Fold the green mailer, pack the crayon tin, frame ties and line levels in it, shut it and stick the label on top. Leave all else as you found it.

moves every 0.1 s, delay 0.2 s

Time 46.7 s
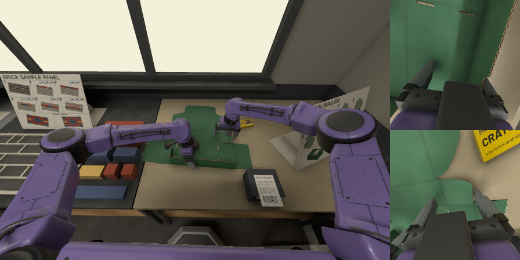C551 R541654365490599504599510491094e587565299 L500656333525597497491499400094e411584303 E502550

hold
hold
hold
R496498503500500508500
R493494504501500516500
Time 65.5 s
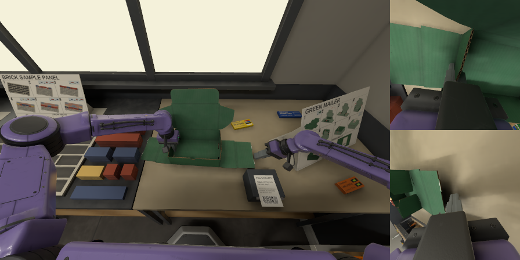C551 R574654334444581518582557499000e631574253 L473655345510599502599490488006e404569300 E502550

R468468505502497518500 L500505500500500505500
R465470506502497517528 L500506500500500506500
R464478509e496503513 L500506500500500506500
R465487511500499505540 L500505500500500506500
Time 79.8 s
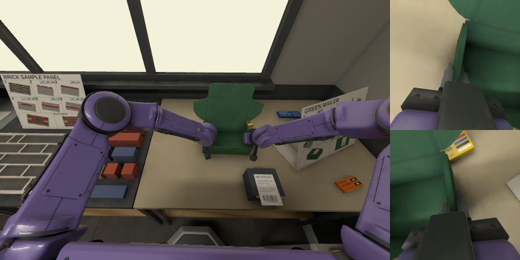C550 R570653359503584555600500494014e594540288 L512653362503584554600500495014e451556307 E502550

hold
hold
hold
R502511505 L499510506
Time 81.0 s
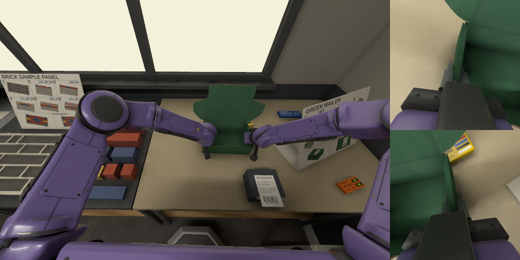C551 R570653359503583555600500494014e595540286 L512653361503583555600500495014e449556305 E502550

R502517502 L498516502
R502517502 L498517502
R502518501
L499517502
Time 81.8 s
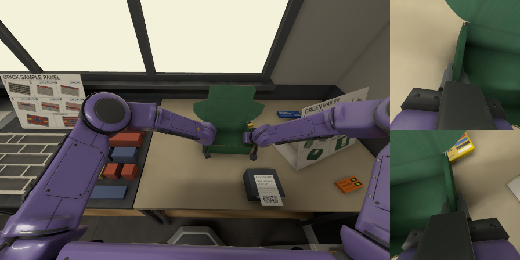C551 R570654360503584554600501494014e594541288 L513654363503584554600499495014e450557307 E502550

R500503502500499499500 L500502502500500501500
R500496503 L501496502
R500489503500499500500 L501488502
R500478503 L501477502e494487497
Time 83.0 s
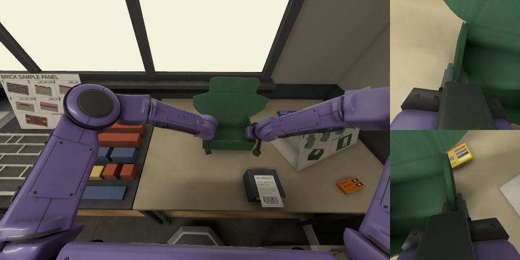C551 R570645358502585553600500495013e588531282 L512644361503584553600500495013e447551303 E502550

hold
R500500499
R499499498 L500500499
R499498497
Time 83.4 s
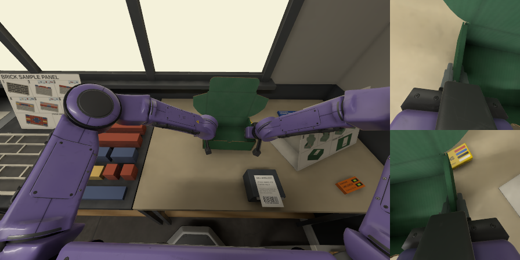C551 R570644359502585553600500495013e588531282 L512644361503584554600500495013e447551303 E502550

hold
hold
hold
L500500500
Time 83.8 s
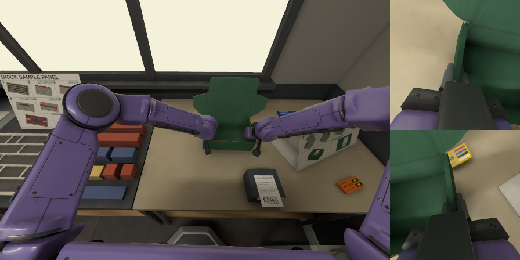C551 R570644358503584553600500494013e588531282 L512644361503584554600500494013e447551303 E502550

hold
B500500501
B497500510
B491500527
R498500500 L498500499 B485499545
B481499557
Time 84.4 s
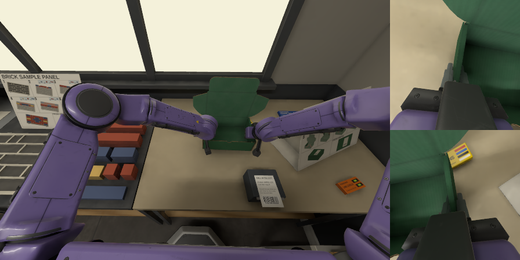C551 R569644358503585553600500494013e588531281 L512644361503584553600500494013e446551303 E502550

R496498499 B481499558
B484499549
B489500533
R502501501 B495500515
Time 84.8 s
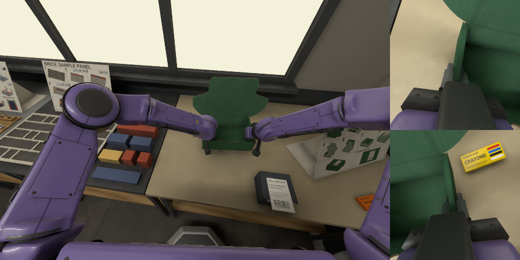C551 R569644358503584553600500495013e588531282 L512644361503584554600500495013e447551304 E502550

L503501501 B499500515
B501500529
B500500543
L497500500 B500500544
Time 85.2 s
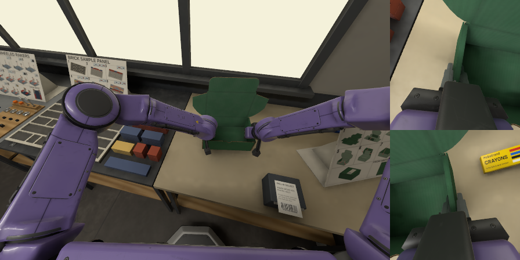C551 R569644358503584553600500495013e588531282 L512644361503584554600500495013e446551303 E502550

B500500532
B500500514
R503501499 L504500499
hold
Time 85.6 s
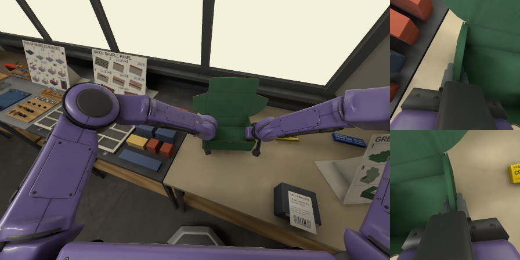C551 R570644358503585553600500494013e589531282 L512644361503584553600500494013e448551303 E502550

R501500499
hold
hold
hold
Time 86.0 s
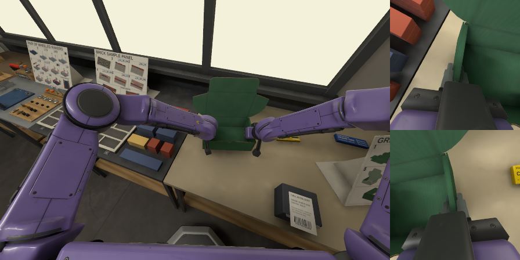C551 R569644358503585553600500495013e588531282 L512644361502584554600501495013e446551303 E502550

hold
R497499496500504500500 L498499504500504500500
R494500493500507500500 L495500508500507500500
R490506490500510500500 L493507511500510500500
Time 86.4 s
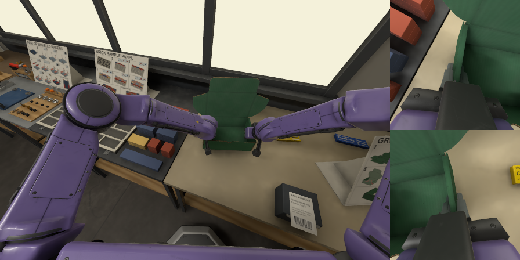C551 R569644358503585553600500494013e588531282 L512644361503584554600500494013e447551303 E502550

R490514490500510500500 L493515511500510500500
R492521492500508500500 L495522508500508500500
R496523496 L497523505
R498520498 L499520502
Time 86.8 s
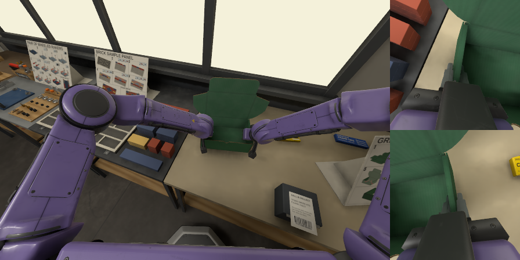C551 R568646356508585553599500485013e588532283 L511646364508585553599500485013e444553304 E502550

R500515499 L500515500
Le500508502
R500504499500500500539 L500504500500500500539
hold
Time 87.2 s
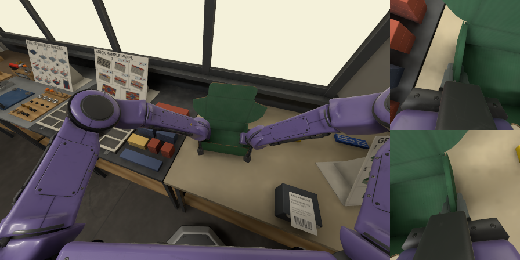C551 R566652354510585552598500481013e589537286 L510652365510585552598500481013e443556305 E502550

hold
R500502500
hold
hold
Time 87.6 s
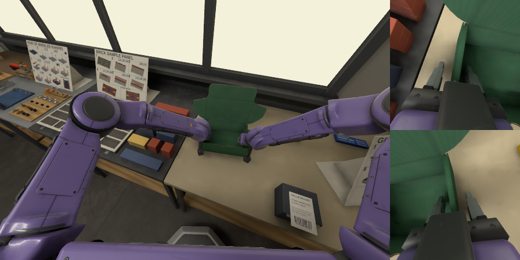C551 R566653355510585552598500482052e589537287 L510653365510585552598500481052e443558306 E502550

R500489500 L500489500
R500476500 L500477500
R500465500 L500465500
R501459499501499500505 L499459499
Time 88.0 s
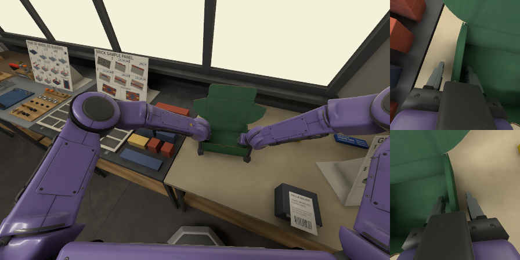C551 R566653354510585552598500481052e589537286 L510653365510585552598500481052e443557306 E502550

R503456498499496499500 L498454498500503501500e485476492
R507455499498493498500 L496453497499507502500e481478492
R510465499497491497500 L493461497498510503500e478483493
R512477498497489497503 L490473495498511504497e478489494
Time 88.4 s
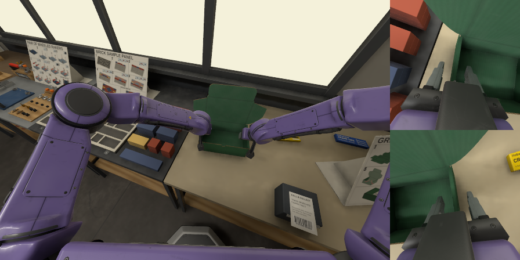C551 R567641354509585553598500483057e586528280 L510641365510585552598500481052e441550304 E502550

R514487497497489497500 L489483494498512504500
R515493497496488498500 L488489494498512504500
R516495497496488497500 L487491494498512504500
R516497497496488497503 L486493493498512504500
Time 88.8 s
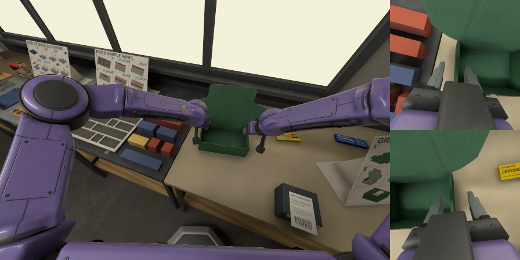C551 R570632354506586551600497493060e587522274 L507631363513586550595503470049e434546302 E502550

R516498497497488497500 L485494492498512504500
R517498496496488497504 L484495492497513504500
R521499495495485496500 L480495490497516505500
R526499494494481495503 L475494487496519507500
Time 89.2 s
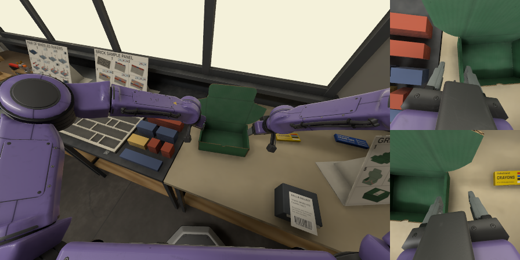C551 R575631353502588548600494506063e596524270 L503628361515587546590507457049e427545300 E502550

R531500494494478495500 L471493485496522508500e464505491
R532501494493477495504 L469492484496523508500
R533501495493477494500 L469492484495524508500
R533502497493476494503 L468492484495524508500
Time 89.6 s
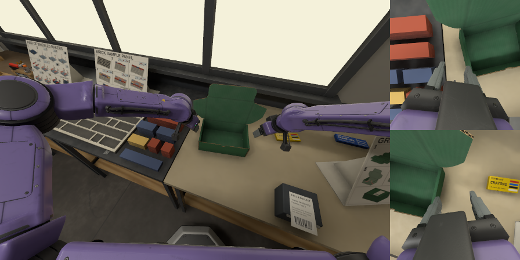C551 R582630351498590543596490525070e608531264 L496626358518590540580511441049e418545298 E502550

R534501499493476494500 L468492484495524508500
R534501501493476494503 L468492484495524508500
R534501503493476494500 L468492484495525508500
R534501505493477494500 L467492484495525508500e474508487
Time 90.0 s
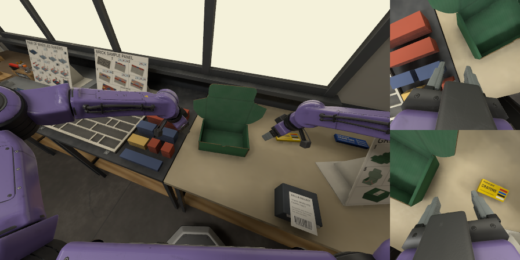C551 R592631350494593535586488549077e618540260 L486624353519593531561513422049e407547294 E502550

R533501508492477494500 L467492485496525508500e475508486
R532501511493477494500 L467492484496524508500e477507486
R531500513493476494500 L466492485496524508500e480507487
R531500515493476494503 L467492484495524508500
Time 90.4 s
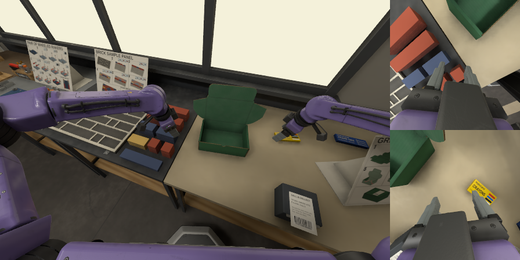C551 R603631351492596526570487570080e621547260 L476621348518596522537514408049e399549290 E502550

R530500516493476494500 L467492484495524509500
R529500517493477494500 L468493485495523508500
R529500518493477494500 L476494489496517506500
R529500518493477495500
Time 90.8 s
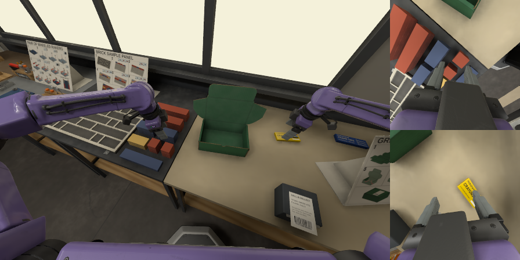C551 R613631355493598516549490586083e620550267 L466619343514598513511512401049e392551286 E502550

R530500517493477495500
R529504515494477495500 L498500500
R524517511495480495500
R517529506496484496500
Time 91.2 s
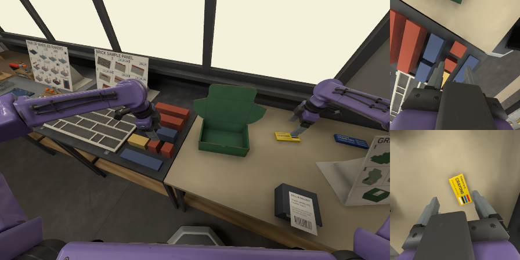C551 R622631361495600506526495597083e614555277 L460617340511599508496509400049e390551283 E502550

R510528503497490497500
R505519501
hold
hold
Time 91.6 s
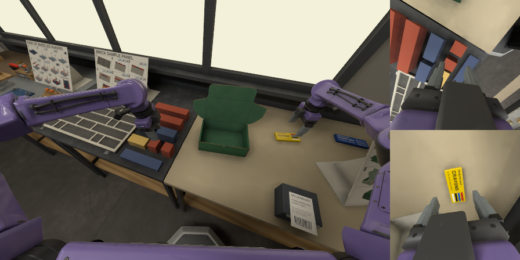C551 R629638363499600500507500600083e610562284 L460617341511599508496509400049e390551283 E502550

hold
hold
hold
hold
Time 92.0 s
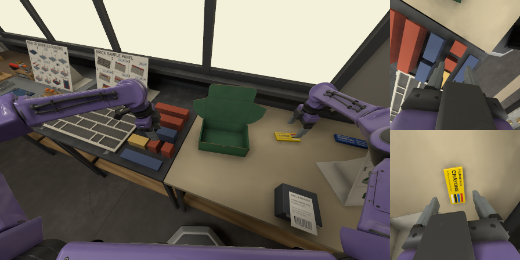C551 R629640364500600500505500600083e609564285 L460617341511599508496509400049e390551283 E502550

R500499500
L500499500
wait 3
R502522500500502500500
R502542501500504500500
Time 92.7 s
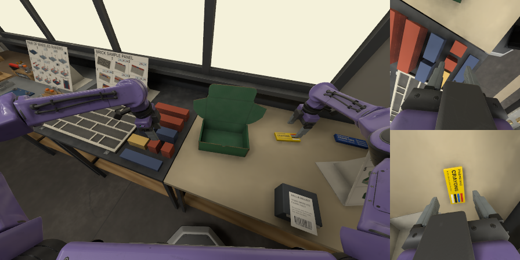C551 R629640364500600500505500600083e609563285 L460617341511599508496509400049e390551283 E502550

R502551500
R501544501 L501500500
R501530501
R500518500
